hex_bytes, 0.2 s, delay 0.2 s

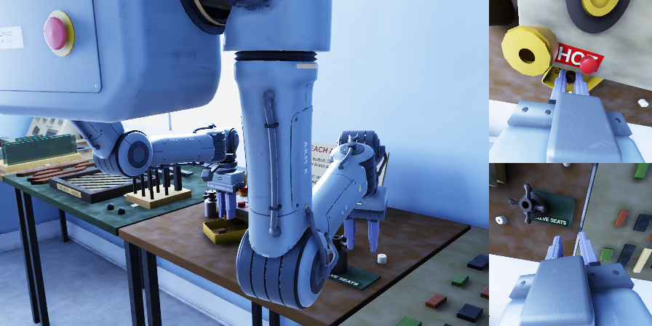R 226 382 894, 11 97 22, 91 -1 -41, 34. L -64 436 1255, 0 100 1, 76 0 -65, 18. Base. Camera 496, -1 23 97, 100 4 0

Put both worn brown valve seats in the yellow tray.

800800800800800800A217FF8018A7800800800E72800800800
